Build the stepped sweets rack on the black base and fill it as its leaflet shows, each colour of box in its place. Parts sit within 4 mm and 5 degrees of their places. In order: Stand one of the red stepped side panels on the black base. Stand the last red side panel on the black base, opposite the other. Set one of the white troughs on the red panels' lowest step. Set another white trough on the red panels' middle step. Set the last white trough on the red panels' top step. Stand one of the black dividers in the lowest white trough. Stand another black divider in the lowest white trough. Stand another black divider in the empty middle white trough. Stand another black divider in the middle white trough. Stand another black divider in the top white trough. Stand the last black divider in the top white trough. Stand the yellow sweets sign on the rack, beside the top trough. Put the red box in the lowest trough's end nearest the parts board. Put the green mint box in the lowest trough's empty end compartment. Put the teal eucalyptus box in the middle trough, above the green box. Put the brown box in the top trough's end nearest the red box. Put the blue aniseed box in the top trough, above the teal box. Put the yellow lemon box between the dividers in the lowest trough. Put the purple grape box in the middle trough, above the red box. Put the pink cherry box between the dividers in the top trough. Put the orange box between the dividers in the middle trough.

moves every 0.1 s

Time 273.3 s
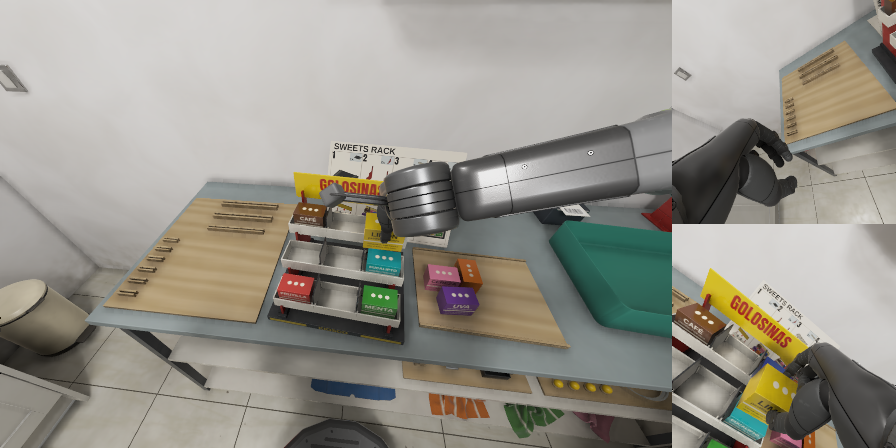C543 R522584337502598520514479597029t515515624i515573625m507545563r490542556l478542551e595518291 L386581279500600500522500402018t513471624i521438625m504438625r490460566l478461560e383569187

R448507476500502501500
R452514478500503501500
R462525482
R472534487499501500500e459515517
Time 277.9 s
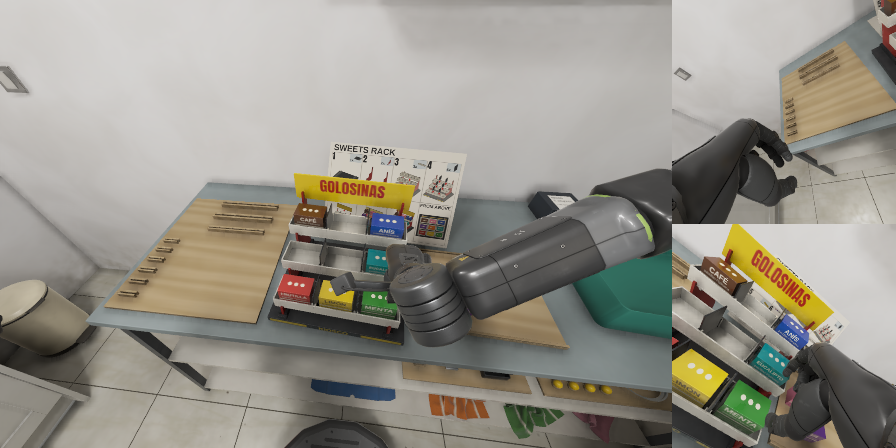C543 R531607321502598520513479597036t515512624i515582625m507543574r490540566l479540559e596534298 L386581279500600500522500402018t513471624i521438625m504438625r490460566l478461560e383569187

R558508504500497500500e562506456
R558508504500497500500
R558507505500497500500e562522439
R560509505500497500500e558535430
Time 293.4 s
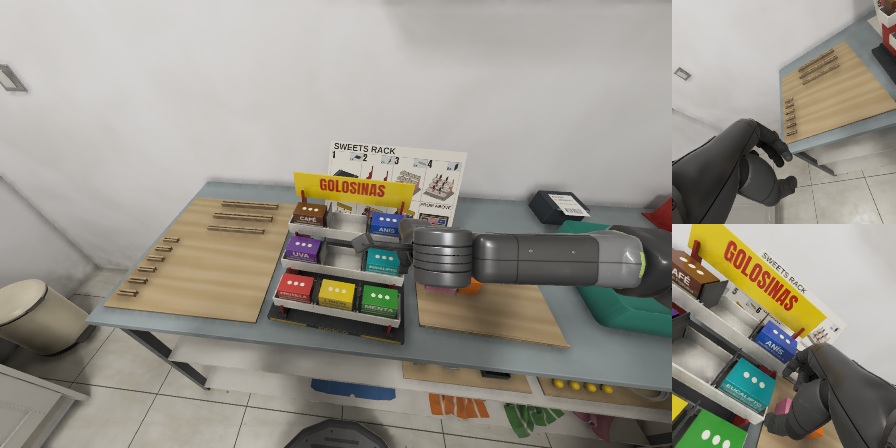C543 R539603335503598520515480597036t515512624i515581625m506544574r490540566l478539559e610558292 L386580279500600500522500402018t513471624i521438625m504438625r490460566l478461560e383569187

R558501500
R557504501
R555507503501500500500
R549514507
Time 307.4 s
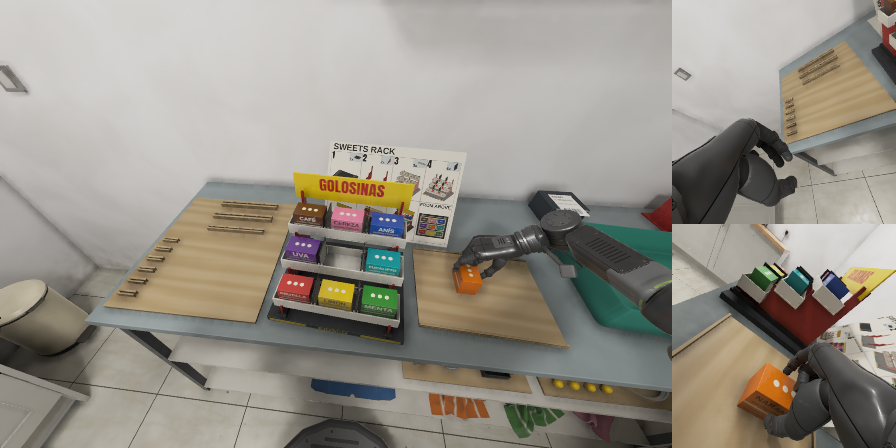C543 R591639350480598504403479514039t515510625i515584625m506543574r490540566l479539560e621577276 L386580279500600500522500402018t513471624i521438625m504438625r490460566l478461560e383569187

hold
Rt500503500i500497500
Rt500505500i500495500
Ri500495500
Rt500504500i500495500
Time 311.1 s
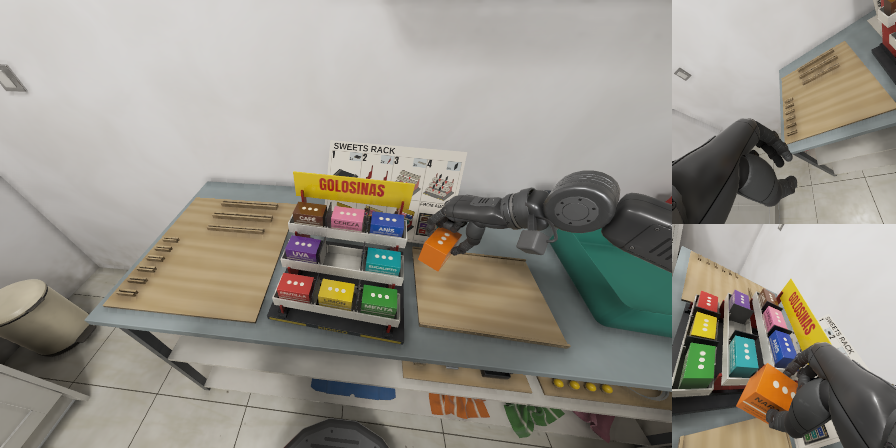C543 R554595339487598514430481569028t515517624i515575625m506545563r490542556l478542551e634556260 L386580279500600500522500402018t513471624i521438625m504438625r490460566l478461560e383569187

R464490502499521500500
R465490502500521500500
R465490502500521500500
R464489502500521501500
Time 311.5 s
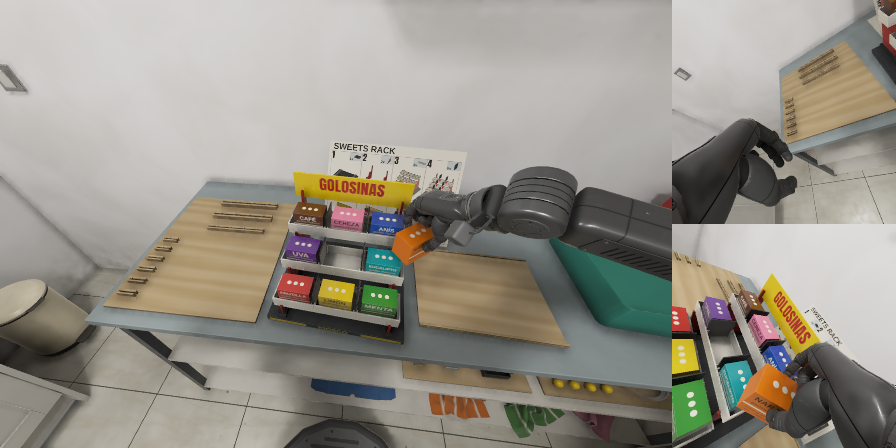C543 R541591339491598516452482586028t515517624i515575625m506545563r490542556l478542551e628554272 L386580279500600500522500402018t513471624i521438625m504438625r490460566l478461560e383569187

R464489503500521501500
R464489502500521500500e463489544
R465490502500521500500e459487543
R465490502500521500500e453487542
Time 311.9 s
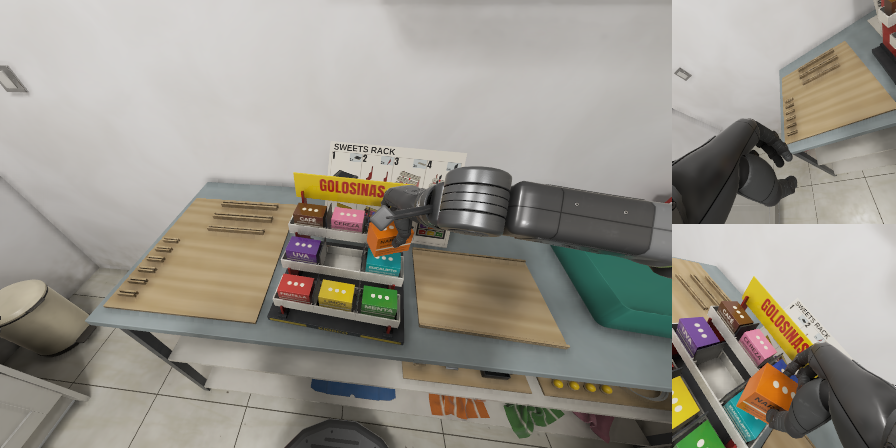C543 R526588339496598518479481596028t515517624i515575625m506545563r490542556l478542551e614551288 L386581279500600500522500402018t513471624i521438625m504438625r490460566l478461560e383569187

R465492502499520500500e450489539
R465490503499520500500e446487535
R465493503499520499500e443487531
R466498505500521499500
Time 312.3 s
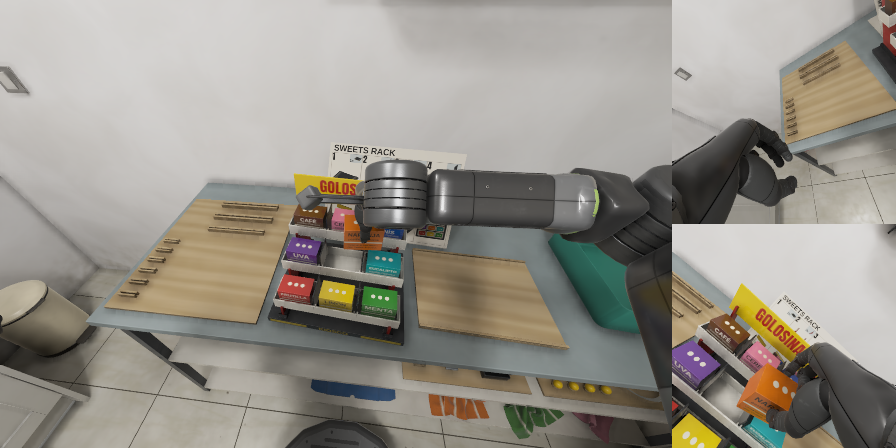C543 R512585340501598518506482598028t515517624i515575625m506545563r490542556l478542551e593547302 L386581279500600500522500402018t513471624i521438625m504438625r490460566l478461560e383570187

R470509508500517500500
R476522513500510500500
R486530515500504500500
R495530513
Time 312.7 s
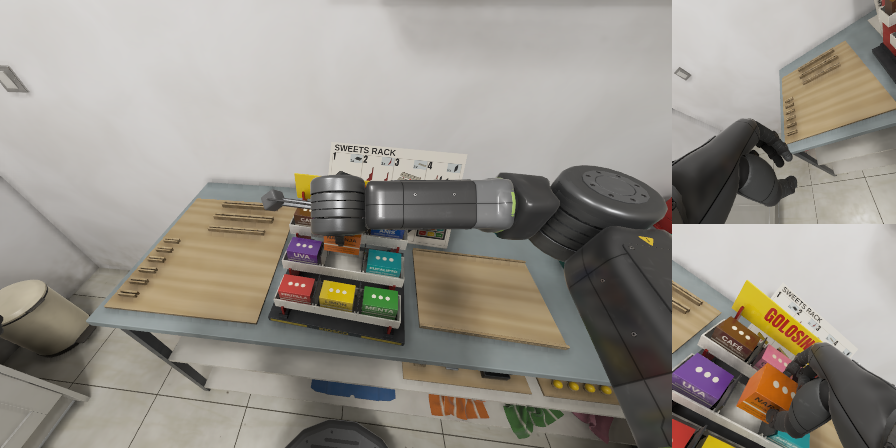C543 R504594344504598517518482597028t515517624i515575625m506545563r490542556l478542551e578550308 L386581279500600500522500402018t513471624i521438625m504438625r490460566l478461560e384570187

R501522509
hold
R501502502
hold
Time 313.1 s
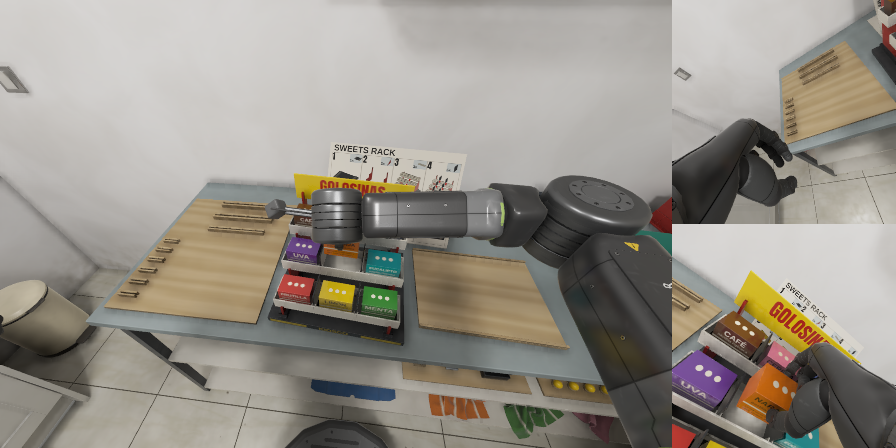C543 R504598346504598518518482597028t515517624i515575625m506545563r490542556l478542551e577554308 L386581279500600500522500402018t513471624i521438625m504438625r490460566l478461560e384570187

hold
R502505500500501500500e498499501
R502511499500501499500
R502518500
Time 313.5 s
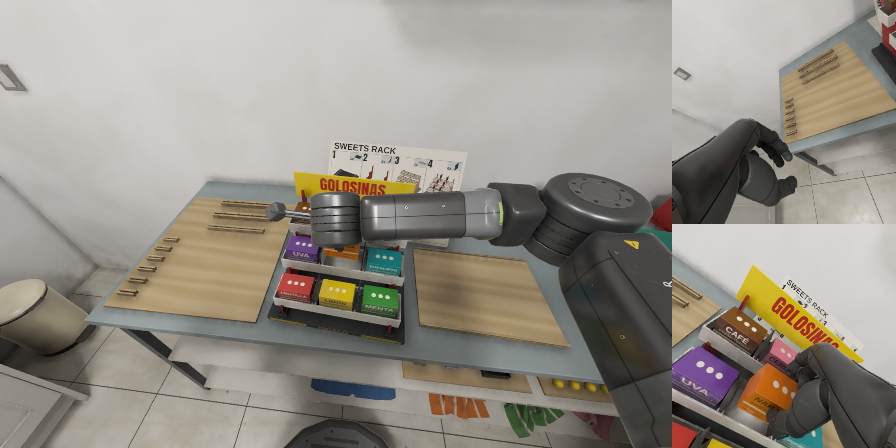C543 R504600345505598518519482596028t515517624i515575625m506545563r490542556l478542551e577553308 L386580279500600500522500402018t513471624i521438625m504438625r490460566l478461560e383569187

R501521501
R502524502
R502524502
R502521502
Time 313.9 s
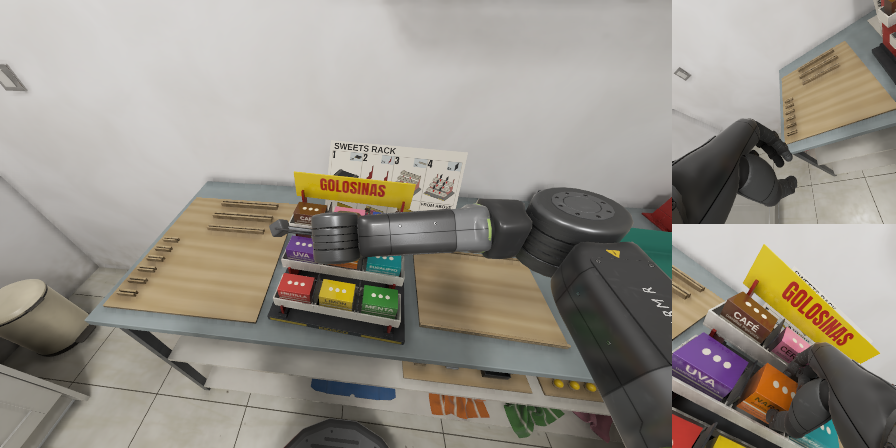C543 R504610346505598518519482596028t515517624i515575625m506545563r490542556l478542551e577558308 L386580279500600500522500402018t513471624i521438625m504438625r490460566l478461560e383569187

R501517502e497507500
R501512501
R501508501
hold
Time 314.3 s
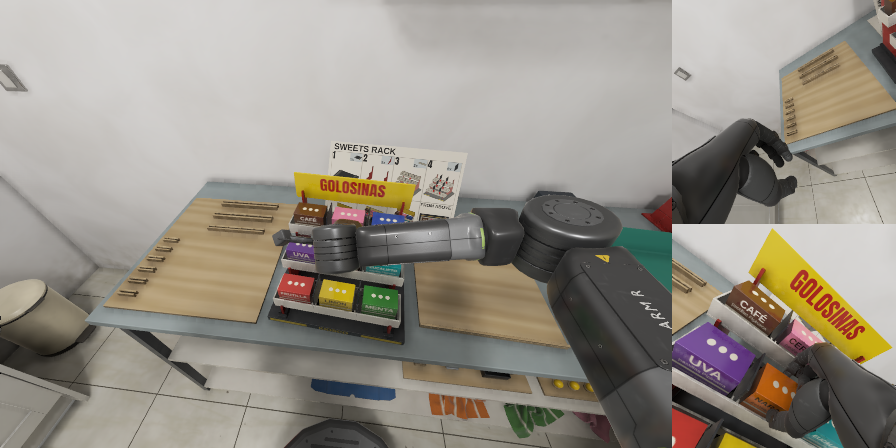C543 R504615346505598518519482596028t515517624i515575625m506545563r490542556l478542551e576561308 L386581279500600500522500402018t513471624i521438625m504438625r490460566l478461560e383569187

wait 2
R501501501t501513498i501488498
Rt499500500i500499500
R501500500t500499500i500501500
R501499500t500499500i500502500
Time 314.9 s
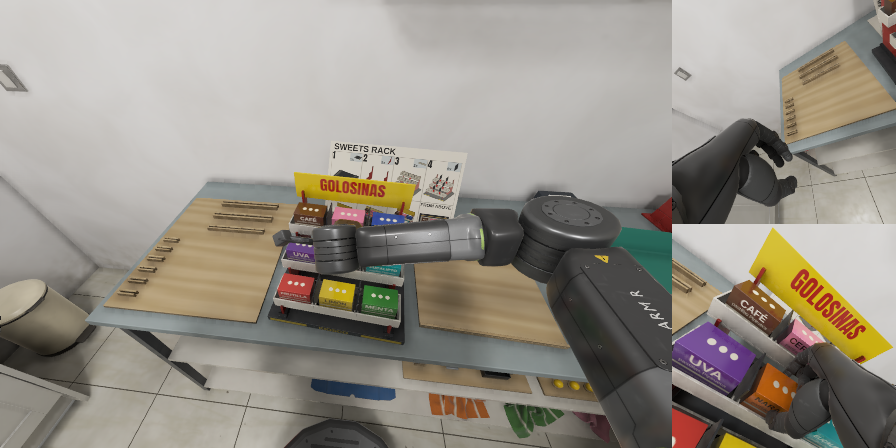C543 R504615346505598518519482596031t515515624i515577625m506545563r490542556l478542551e576562308 L386581279500600500522500402018t513471624i521438625m504438625r490460566l478461560e383569187

R501495500t500498500i500502500
R501490500t500497500i500502500
R501483498t500497500i500504500m500499504r500500503l500498503
R501478496m500498507r500499504l500499503
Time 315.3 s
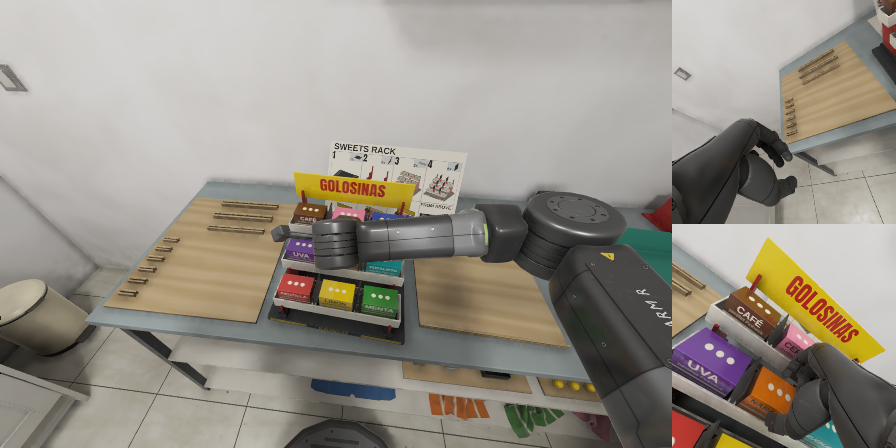C543 R504610346505598518519482596035t515512624i515580625m506544565r490542558l478541552e576560308 L386581279500600500522500402018t513471624i521438625m504438625r490460566l478461560e383569187

R500475494m500499509r500498507l501498506
R502476493l501499503e501485500
R513480493499500500500t500501500m500501504r500500504e513486497
R528483492497500500500r500500502l500500502e526488493
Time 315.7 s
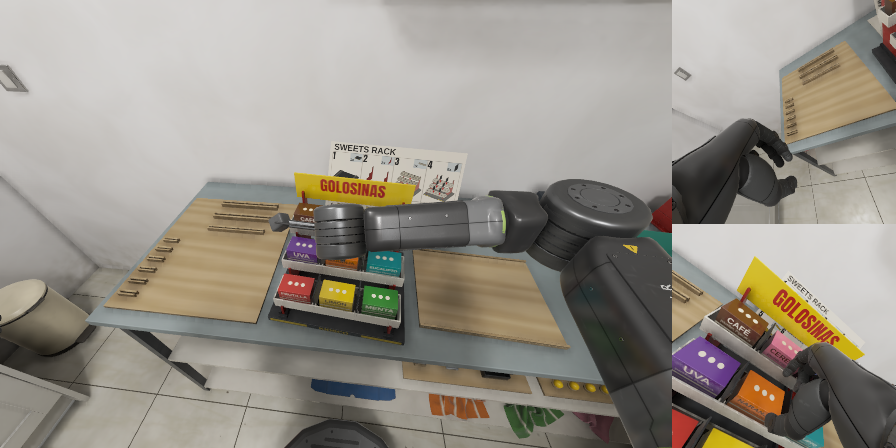C543 R507602343505598517519482597036t515512624i515582625m506544573r490541564l479540556e579555308 L386581279500600500522500402018t513471624i521438625m504438625r490460566l478461560e384569187

R543483490496499501500m500500502r500500502e541491486
R552480487496498501500r500500502e551490479
R556477487496498501500l500500502e556486472
R556479486495498501500r500500501
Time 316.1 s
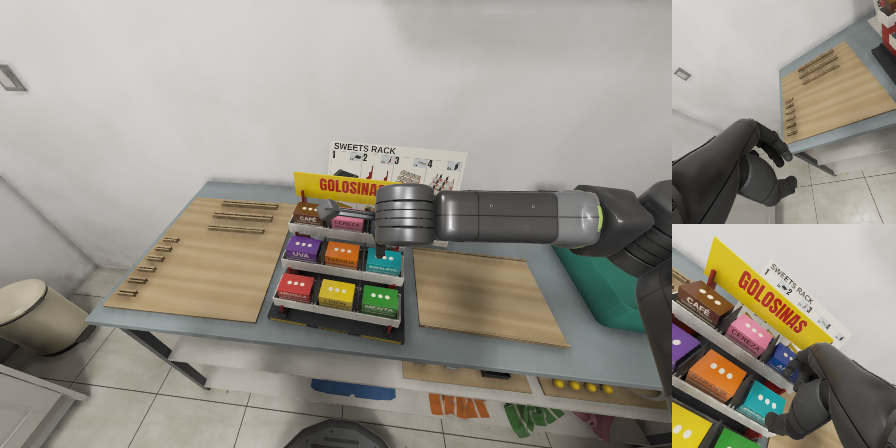C543 R527594338503599512517487598035t515513624i515582625m506543574r490541566l478540559e597551300 L386580279500600500522500402018t513471624i521438625m504438625r490460566l478461560e383569187

R556478487495499501500
R555479486495498501500
R556478487495498501500
R557478487495498501500e544493450
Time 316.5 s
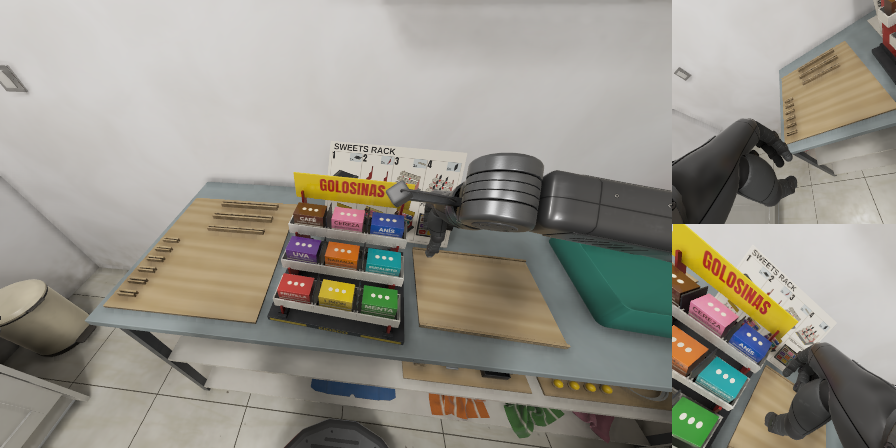C543 R548586332502600506514494599035t515513624i515582625m506543574r490540566l478540559e618548284 L386581279500600500522500402018t513471624i521438625m504438625r490460566l478461560e383569187

R557478487495499501500e539495449
R553480487496499501500l501499500e532497449
R542489490497499501500
R530499494498499500500
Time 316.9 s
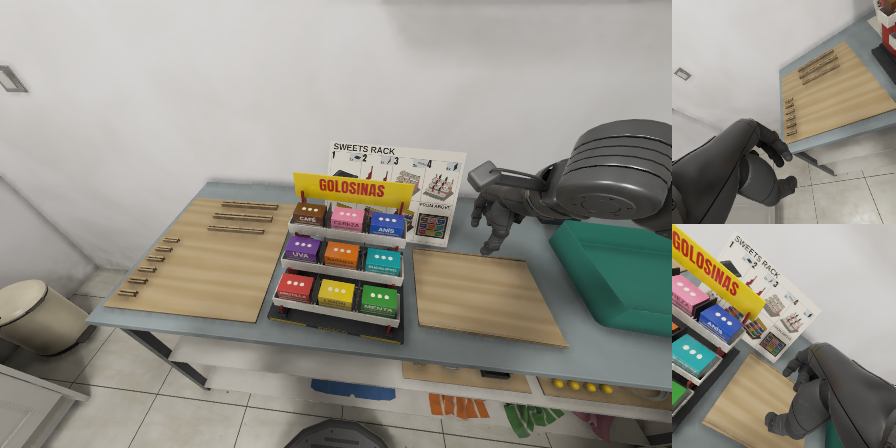C543 R567579328500600501513499599035t515513624i515582625m506543574r490540566l479539559e631547265 L386580279500600500522500402018t513471624i521438625m504438625r490460566l478461560e383569188

R515503498498499500500
hold
hold
R500500502
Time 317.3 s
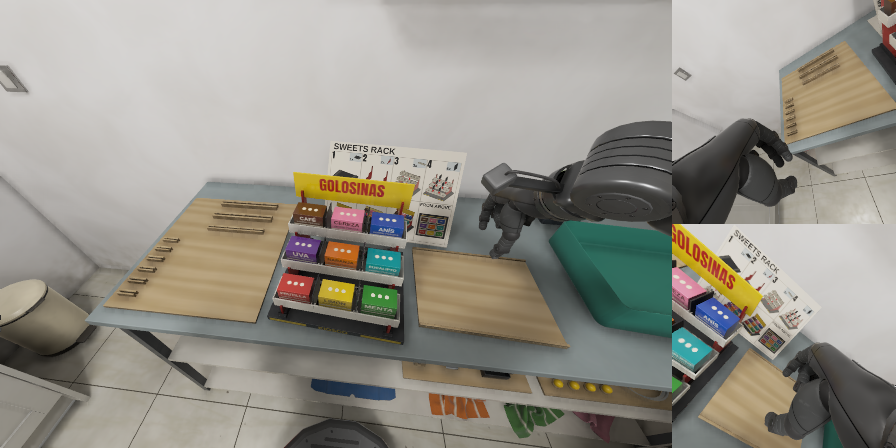C543 R569580327500600500512500599035t515513624i515582625m506543574r490540566l479539559e633548262 L386580279500600500522500402018t513471624i521438625m504438625r490460566l478461560e383569187

hold
R494504503501501500500t500499500
R481511507503501500500
R467518512505501499500
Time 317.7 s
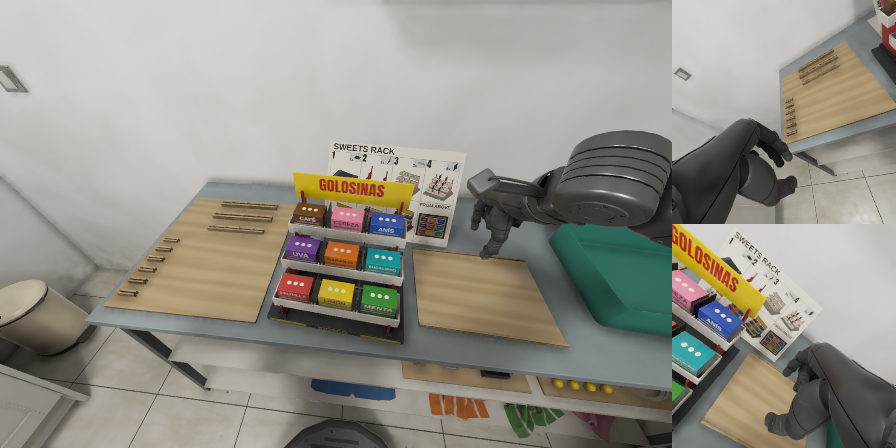C543 R565583329500600503513497599036t515512624i515582625m506543574r490540566l479539559e631548265 L386580279500600500522500402018t513471624i521438625m504438625r490460566l478461560e383569188

R455524516506502499500
R449527518507502499500e467506550
R447528519508502499500
R449527518508502498500
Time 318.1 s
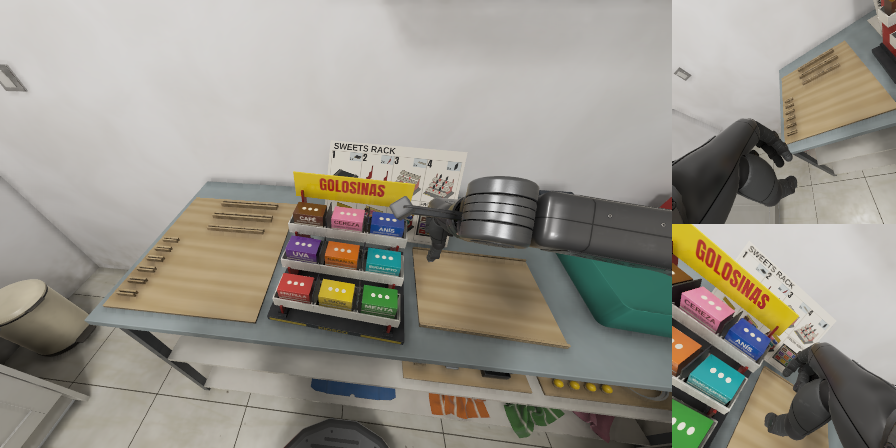C543 R545593335502599512516488598036t515512624i515582625m506543574r490540566l479539559e619551282 L386580279500600500522500402018t513471624i521438625m504438625r490460566l478461560e383569187

R449528517508503499500
R456527515507502499500
R469526511505501500500e468514523
R484519507503501500500
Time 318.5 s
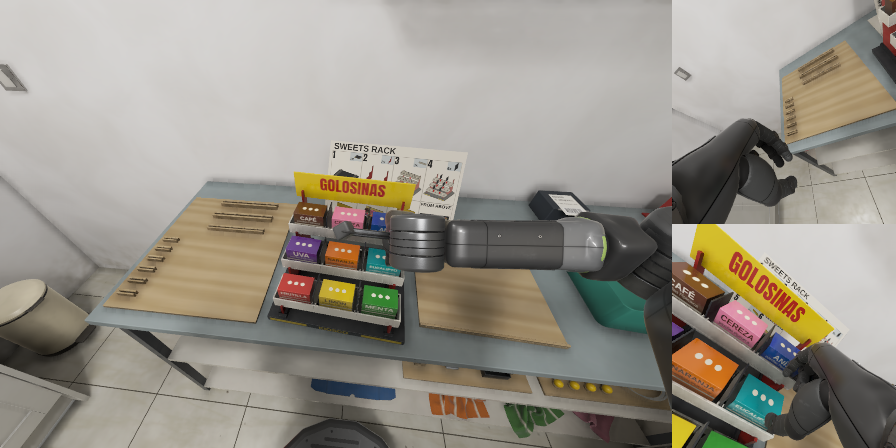C543 R529603340504598520518480596036t515512624i515582625m506543574r490540566l479539559e603557297 L386580279500600500522500402018t513471624i521438625m504438625r490460566l478461560e383569187

R495510503
hold
hold
hold
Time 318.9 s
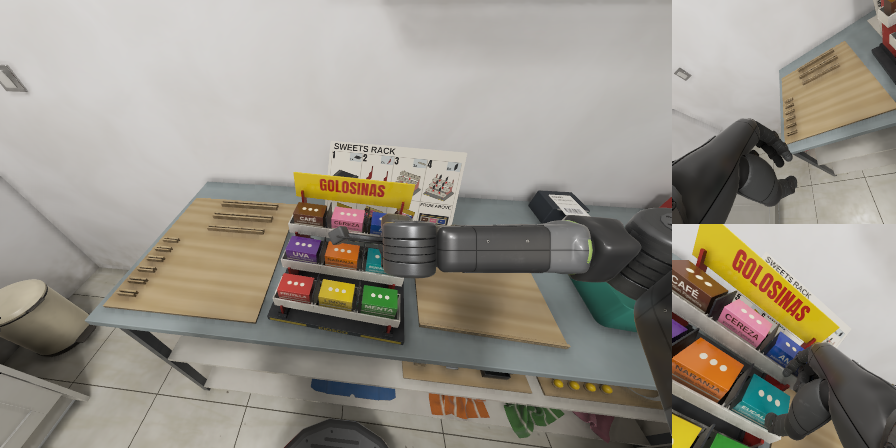C543 R528605341504598521519479596036t515512624i515582625m506543574r490540566l479539559e601559298 L386580279500600500522500402018t513471624i521438625m504438625r490460566l478461560e383569187

R501507501499499500500
R501514501
R501521501
R501521501
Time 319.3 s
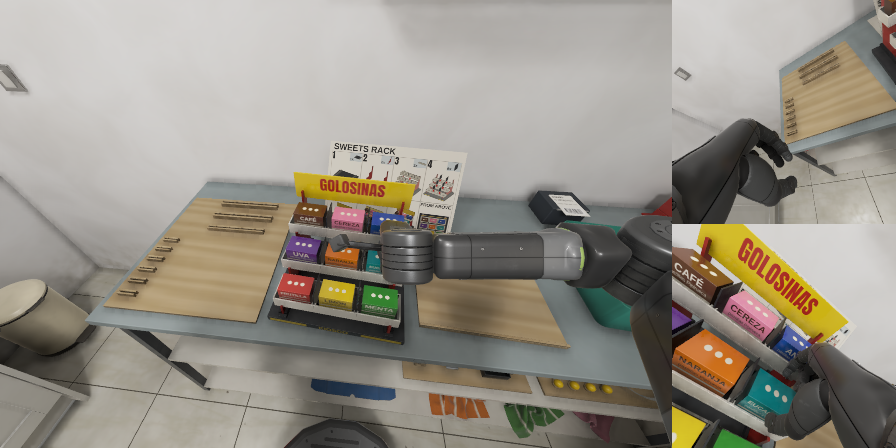C543 R528611341504598520518480596036t515512624i515582625m506543574r490540566l479539559e601561298 L386580279500600500522500402018t513471624i521438625m504438625r490460566l478461560e383569187

R501517501
R501510501
hold
hold
